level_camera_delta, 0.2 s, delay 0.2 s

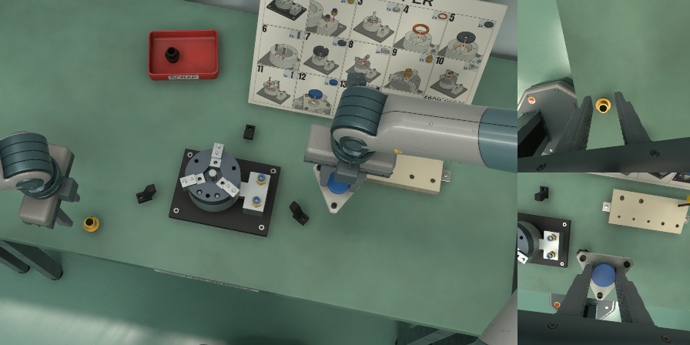R 143 1126 367, 0 100 0, 98 0 -20, 37. L -330 1249 352, 0 100 0, 19 0 98, 36. Base. Camera 1328, 1 95 32, 100 -1 0

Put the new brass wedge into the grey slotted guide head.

R501500500500500500464 L530527489500500500500 B500500500
